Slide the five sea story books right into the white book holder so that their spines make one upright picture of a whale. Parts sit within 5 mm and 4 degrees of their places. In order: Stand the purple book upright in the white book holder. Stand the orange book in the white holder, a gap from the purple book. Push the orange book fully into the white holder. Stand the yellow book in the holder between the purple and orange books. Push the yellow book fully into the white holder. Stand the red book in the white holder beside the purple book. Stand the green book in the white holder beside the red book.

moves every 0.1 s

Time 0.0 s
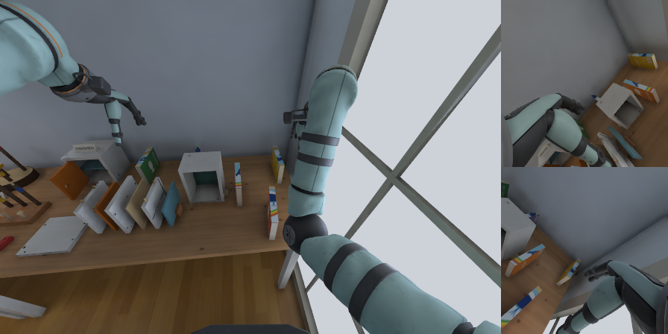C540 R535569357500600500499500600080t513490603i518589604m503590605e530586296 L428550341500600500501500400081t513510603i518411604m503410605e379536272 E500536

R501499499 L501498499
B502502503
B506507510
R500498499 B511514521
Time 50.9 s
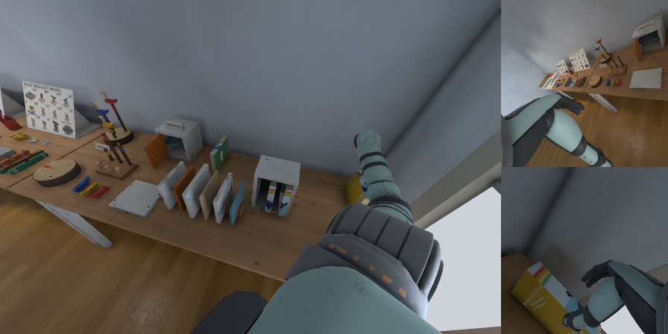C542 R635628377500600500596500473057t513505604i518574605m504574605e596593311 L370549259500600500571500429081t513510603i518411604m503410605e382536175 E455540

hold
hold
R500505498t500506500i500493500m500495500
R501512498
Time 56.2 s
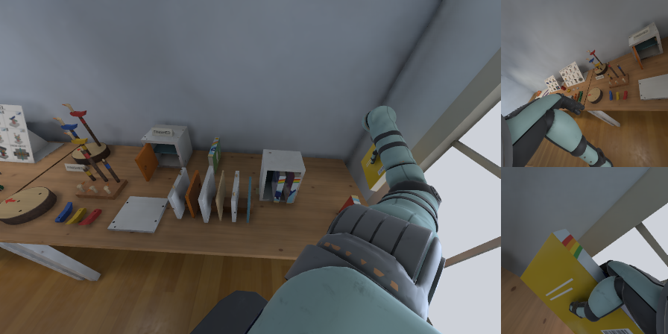C542 R635606378499600500596501473021t513521604i518555605m503556605e603579314 L369549259500600500571500429081t513510603i518411604m503410605e386536173 E455540

B542553450
B541552450
B539550452
B537547455
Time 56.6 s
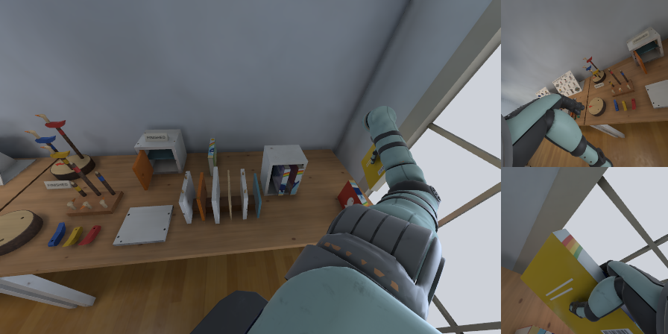C542 R635606378500600500596500473021t513521604i518555605m503556605e604579315 L370549260500600500571500429081t513510603i518411604m503410605e387536174 E455540

B534542459
B530538463
B525532469
B520526476
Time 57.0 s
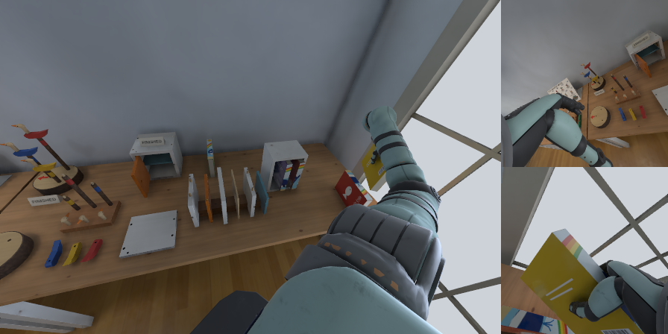C542 R636606378500600500596500473021t513521604i518555605m503556605e604579313 L370549259500600500571500429081t513510603i518411604m503410605e386535174 E455540

B514519482
B508512489
hold
hold
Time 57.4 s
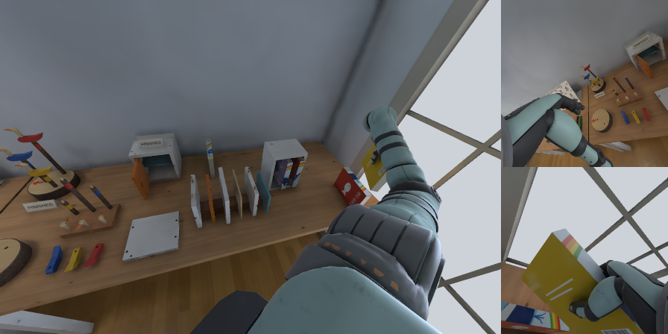C542 R636606378500600500596500473021t513521604i518555605m503556605e603579312 L370549259500600500571500429081t513510603i518411604m503410605e383535175 E455540

hold
hold
hold
hold
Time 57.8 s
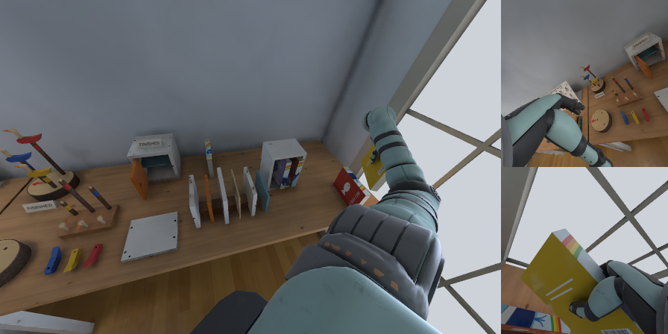C543 R635607378499600500596501473021t513521604i518555605m503556605e601579312 L369549259500600500571500429081t513510603i518411604m503410605e382536174 E455540

hold
hold
hold
hold
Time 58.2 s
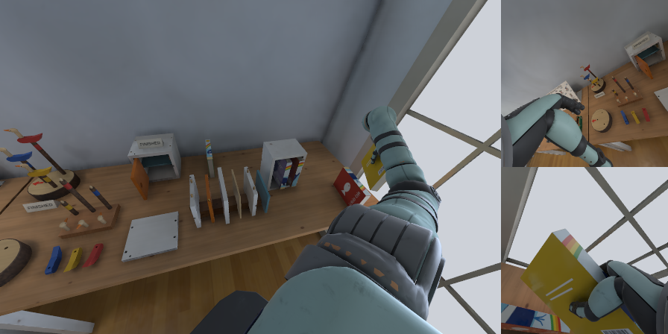C542 R635606378500600500596500473021t513521604i518555605m503556605e602579312 L370549259500600500571500429081t513510603i518411604m503410605e382536175 E455540

R493499497501500500500
R485501495503499499500
R478504492507497497500
R473506490511496496500
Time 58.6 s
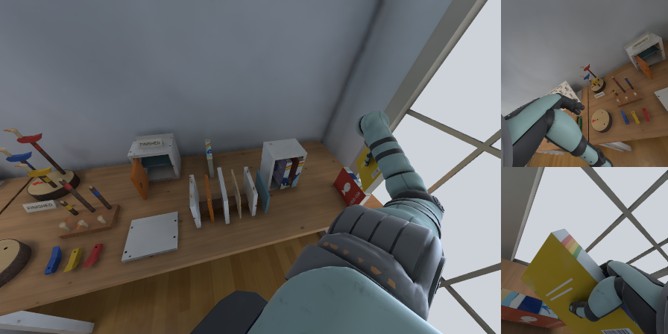C543 R628609376503600508597499476021t513521604i518555605m503556605e603583307 L370549259500600500571500429081t513510603i518411604m503410605e382536174 E455540

R470507489514495495500
R468507488515494494500
R468508488515494495500
R468509488516494495500
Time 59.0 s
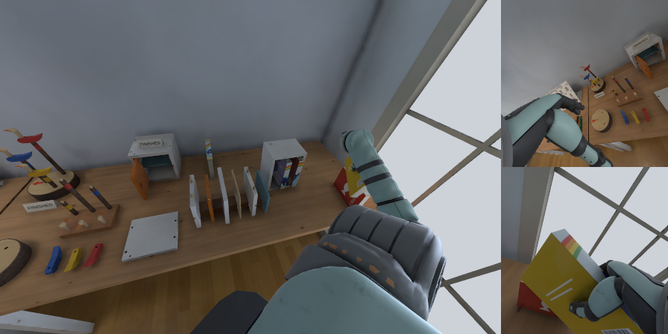C542 R614613373510595531599495485021t513521604i518555605m503556605e601597295 L370549259500600500571500429081t513510603i518411604m503410605e382536175 E455540

R468509487516495495500
R468510486516495495500
R468511486516495495500
R468511485517496495500
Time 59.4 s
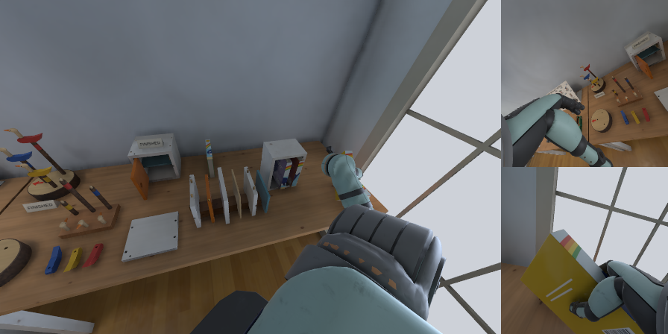C542 R600619368514583555599490490021t512521604i518555605m503556605e591613282 L370549259500600500571500429081t513510603i518411604m503410605e382536175 E455540

R469512483517496496500
R469513483517496497500
R471513486517496498500
R473512489517495499500e492502468
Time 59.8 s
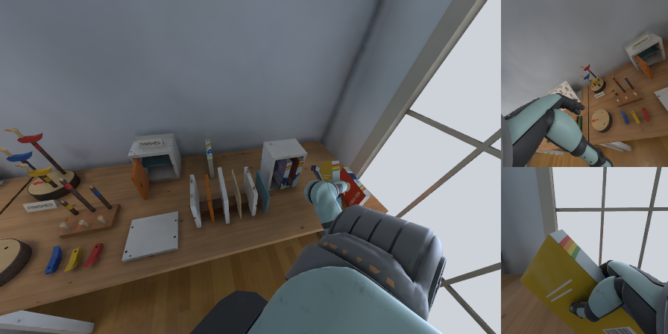C542 R587625363513565575599487493021t512521604i518555605m503556605e580621266 L370549259500600500571500429081t513510603i518411604m503410605e383536175 E455540

R476512492517494500500e507493475
R479512495517493502500e511490481
R482512498516492503500e508492485
R484510499515492504500e509492490
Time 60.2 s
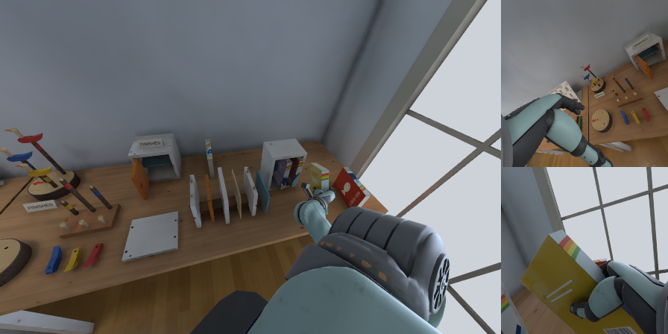C542 R576630362503544590600490501021t511521604i518555605m503556605e582619256 L370549259500600500571500429081t513510603i518411604m503410605e382536175 E455540

R486510501515491505500t505521493
R487509503515491505500
R488509504515491505500
R488509505515491506500
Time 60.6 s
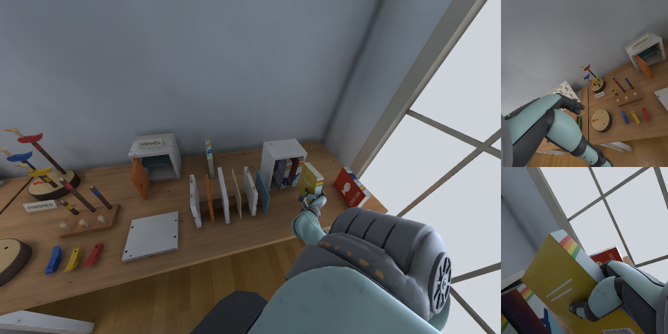C542 R570634364487522597599496514021t513521604i518555605m503555605e584617254 L370549259500600500571500429081t513510603i518411604m503410605e383536175 E455540

R488509506514491506500
R489509507513491505500
R491509506511493504500
R492508506508495503500
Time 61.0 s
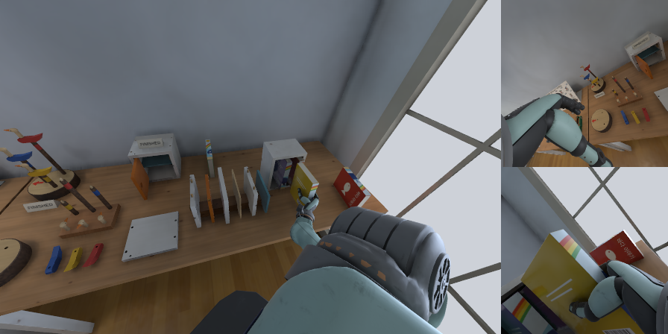C542 R564639367475503597597499525021t513521604i518555605m503555605e584618257 L370549259500600500571500429081t513510603i518411604m503410605e383536175 E455540

R495506508504497502500
R497505508
R499502505
hold
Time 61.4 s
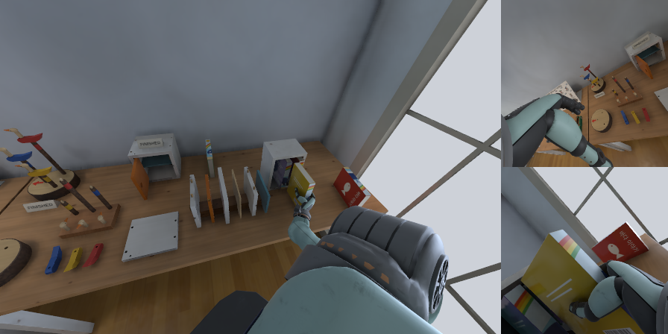C542 R563641370473501596596500527021t513521604i518555605m503555605e583619261 L370549259500600500571500429081t513510603i518411604m503410605e383536175 E455540

hold
R500498498501500500500
hold
hold
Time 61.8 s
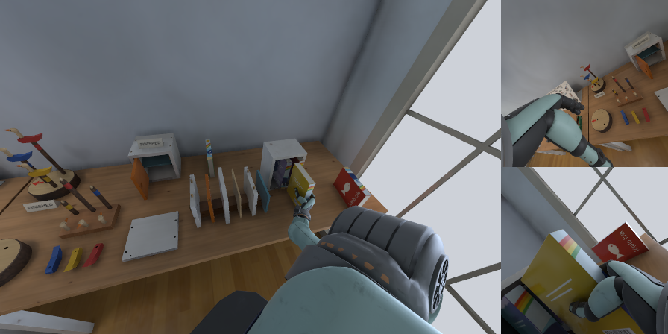C542 R563641370473500596596500527021t513521604i518555605m503555605e582619262 L370549259500600500571500429081t513510603i518411604m503410605e383536175 E455540

hold
hold
R501497500
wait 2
R501498499
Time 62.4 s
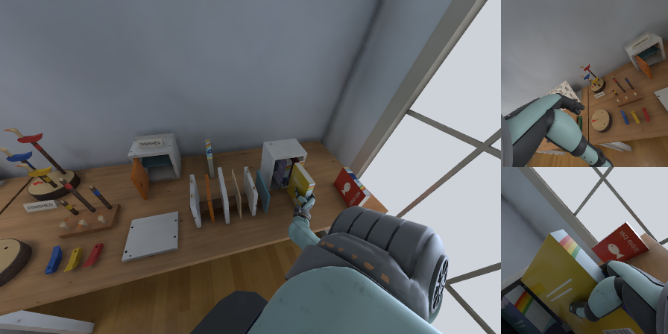C542 R563641370473500596596500527021t513521604i518555605m503555605e583619262 L370549259500600500571500429081t513510603i518411604m503410605e383536175 E455540

hold
hold
R500498502501500501500
R500498506503501502500
R499498509
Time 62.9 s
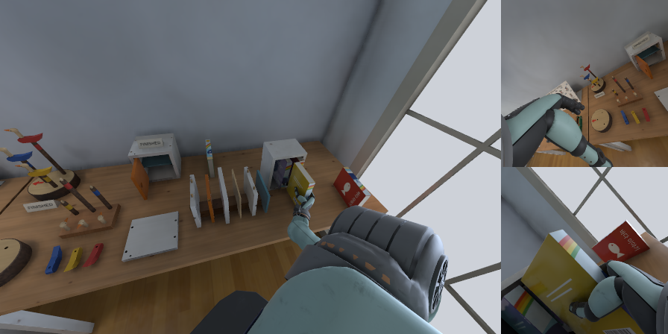C542 R563642372474498596596500526021t513521604i518555605m503555605e582620263 L370549259500600500571500429081t513510603i518411604m503410605e383536175 E455540

R498498510
R498497510
R498497510
R498498510
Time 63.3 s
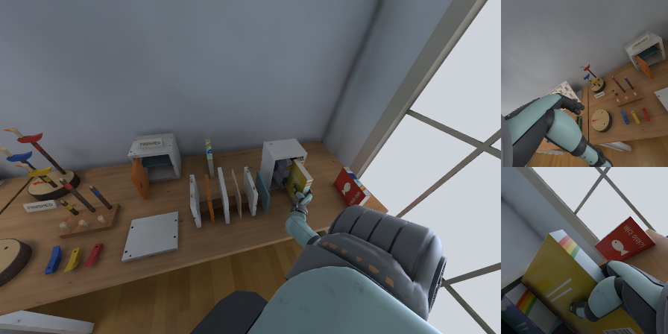C542 R562641377474497597597500526021t513521604i518555605m503555605e580621268 L370549259500600500571500429081t513510603i518411604m503410605e383536175 E455540

R499498511
R499498512
R499498511
R498498511
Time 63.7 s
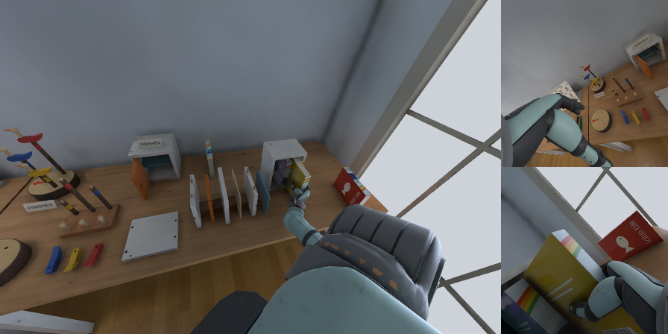C542 R561642382474497596597500526021t513521604i518555605m503555605e579622272 L370549259500600500571500429081t513510603i518411604m503410605e383536175 E455540

R497499511
R497500509
R498501508
R499500506
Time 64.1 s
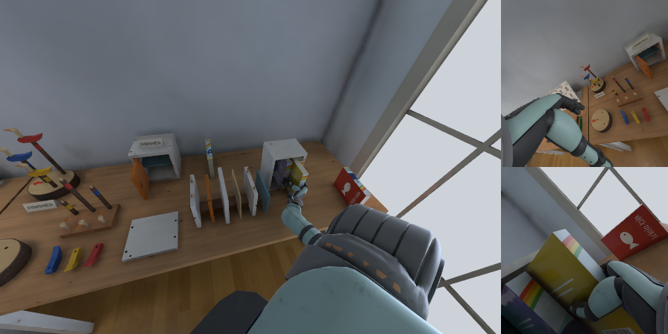C542 R559643387474497596596500526021t513521604i518555605m503555605e577623277 L370549259500600500571500429081t513510603i518411604m503410605e383536175 E455540

R499500504
R500499502
hold
hold
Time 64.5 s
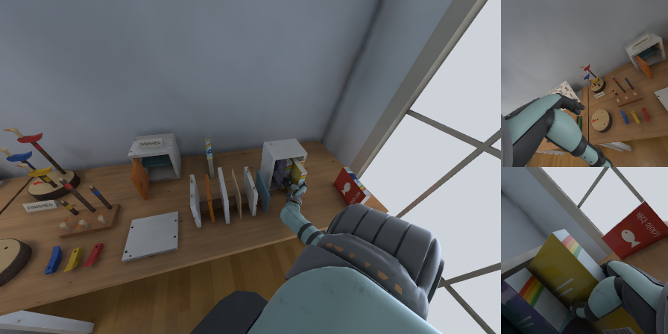C542 R559643388474497596596500526021t513521604i518555605m503555605e576623278 L370549259500600500571500429081t513510603i518411604m503410605e383536175 E455540

hold
R500499499498500499500t502511498i499493498m501495499
R500499499495500499500t499500500i500499500m500499500
R501500499491500498500t500499500i500501500m500501500
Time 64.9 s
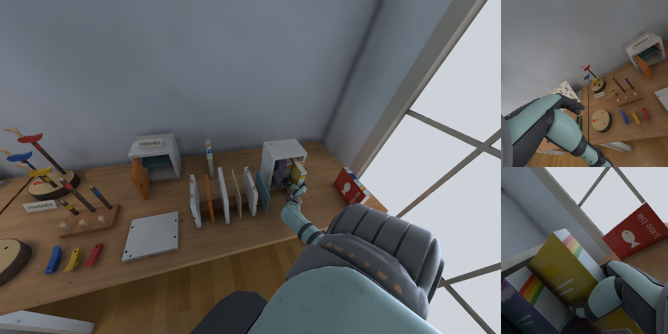C542 R559643388474501596596500526023t513520605i518555605m504556606e577623278 L370549259500600500571500429081t513510603i518411604m503410605e383536175 E455540

R501501499487500496500t500499500i500502500m499502500
R501502500484500496500t500499500i500503500m500503500
R500502501484500496500t500498500i500503500m500503500
R500502501484500495500t500494499i500506500m500507499
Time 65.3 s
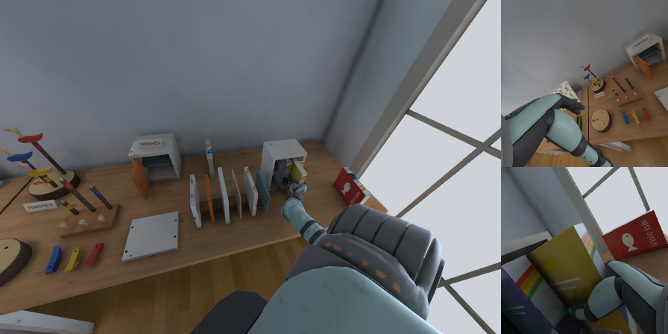C542 R559645389474524594597500526028t513518605i518558605m503558606e579622277 L370549259500600500571500429081t513510603i518411604m503410605e383536175 E455540

R501502501483500495500t500495500i500506500m500506500
R501501500483499496500t500498500
R500502500483499496500
R500503500484500495500
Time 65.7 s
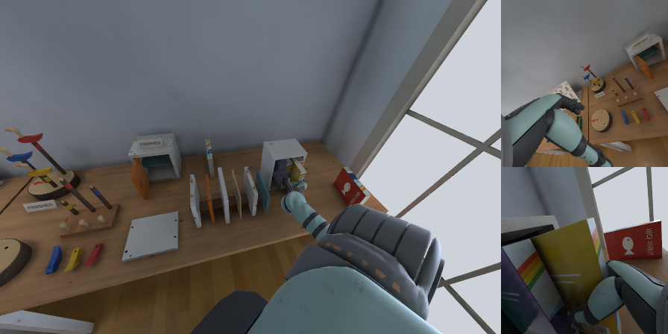C542 R559648388476549584596501527037t513514604i518564605m503564606e582619282 L370549259500600500571500429081t513510603i518411604m503410605e383536175 E455540

R500502501484500495500
R500502501483500495500
R500503501483500496500
R500503501484500496500
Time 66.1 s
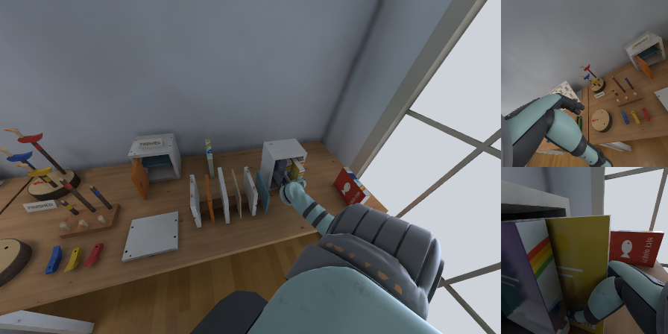C542 R559650388480569569596501527037t513514604i518564605m503564606e584616289 L370549259500600500571500429081t513510603i518411604m503410605e383536175 E455540

R500502501485500496500
R500501501488500497500
R501500500492500498500
R503498494
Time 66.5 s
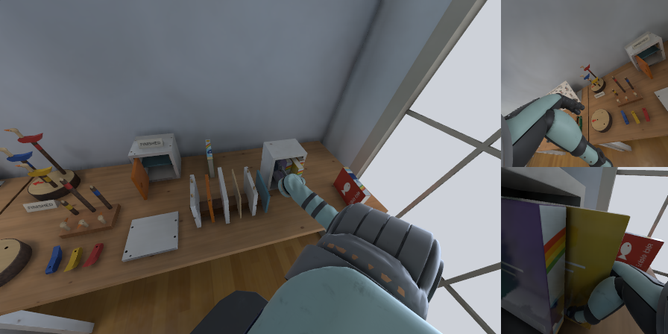C542 R559652388483581557596501527037t513514604i518564605m503564606e585614296 L370549259500600500571500429081t513510603i518411604m503410605e383536175 E455540

R505496486499500499500
R506494477
R504494472
R494496477
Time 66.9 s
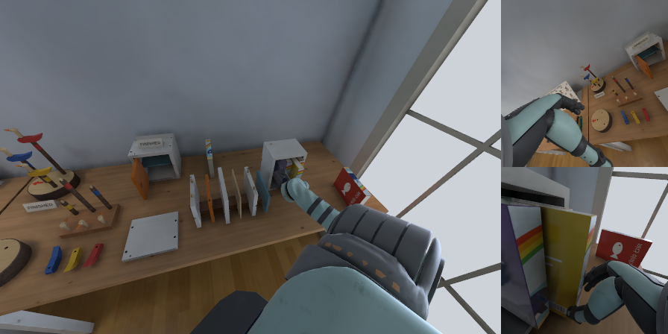C542 R561650379484582555596500527037t513514604i518564605m503564606e590612289 L370549259500600500571500429081t513510603i518411604m503410605e383536175 E455540

R485497487
R483498500
R486499511
R490499517
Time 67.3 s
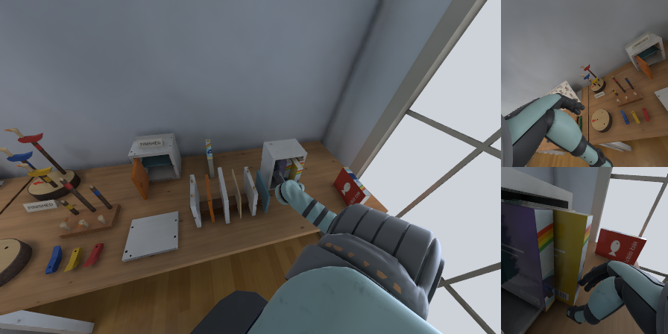C542 R554650378485582555596500526037t513514604i518564605m503564606e587614291 L370549259500600500571500429081t513510603i518411604m503410605e383536175 E455540

R493499521
R495498518
R497498513
R500498509
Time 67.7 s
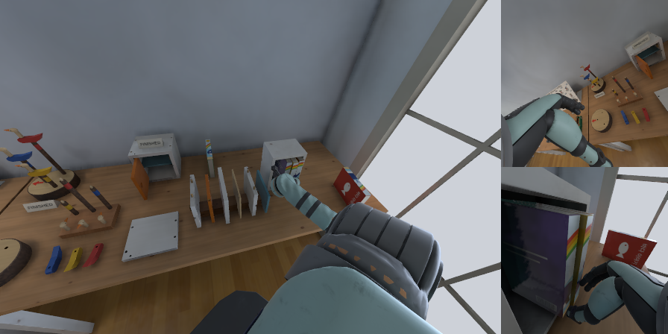C542 R552650386484582555596500527037t513514604i518564605m503564606e583614298 L370549259500600500571500429081t513510603i518411604m503410605e383536175 E455540

R504499506
R504498504
R504498502i500501501
Ri500502501
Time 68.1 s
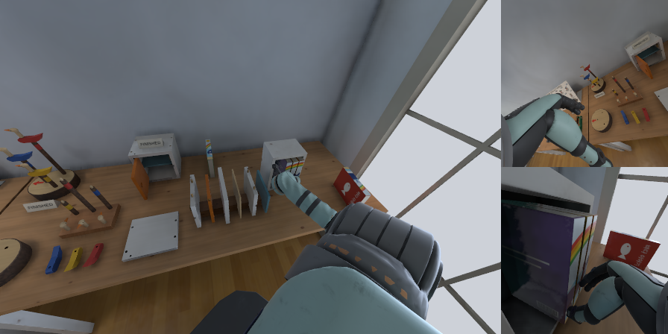C542 R553650388484582555596500527036t513514604i517562605m503564606e583614298 L370549259500600500571500429081t513510603i518411604m503410605e383536175 E455540

Ri501503501
Ri501504501
Ri501504500
R501500499t500498500i501506500m500502500
R503500493t500493500i502513500m500508500
R505499485t500491500i502515499m500509500
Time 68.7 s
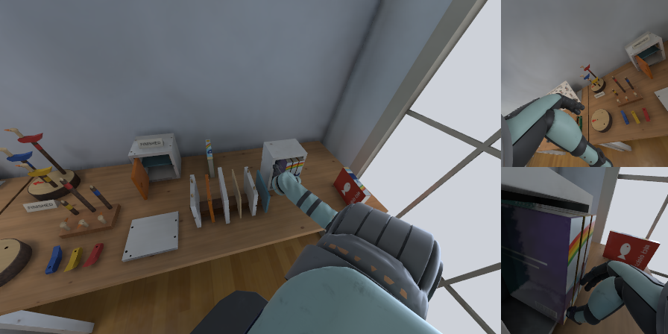C542 R553650387484582555596500527040t513513604i518566606m503565606e583614297 L370549259500600500571500429081t513510603i518411604m503410605e383536175 E455540

R508498474i500507500
R510496466501501499500i499500500
R512489467502502495500i499497500
R513482473503503491500
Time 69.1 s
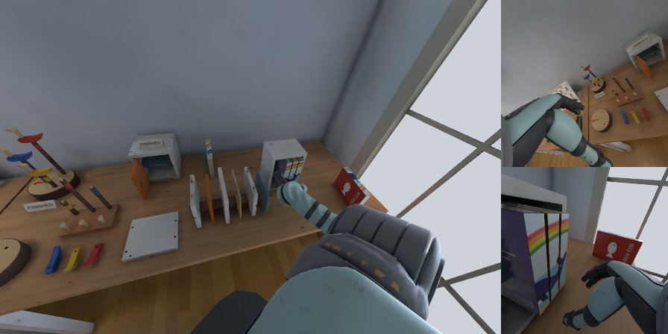C542 R558648374488581557597497525056t513505604i518575606m503573606e590613288 L370549259500600500571500429081t513510603i518411604m503410605e383536175 E455540

R513476480505505487500
R513471486506506485500e511488507
R514469491506507484500e508489511
R515468495505507484500e503494510
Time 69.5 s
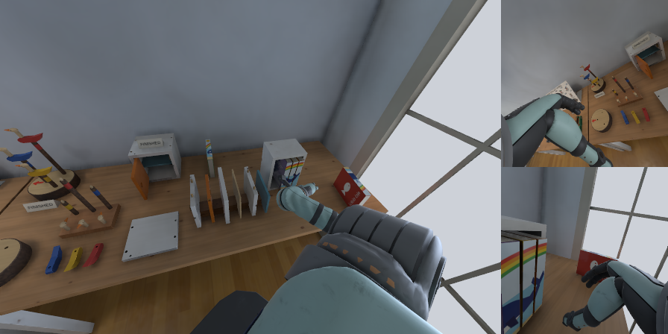C542 R565636367510577564595474516056t513505604i518574605m503573606e595608289 L370549259500600500571500429081t513510603i518411604m503410605e383536175 E455540

R521465500503508486500e500498506
R529465505499510488500e491509497
R536470511493511493500e484516495
R541476515489511499500e489508506
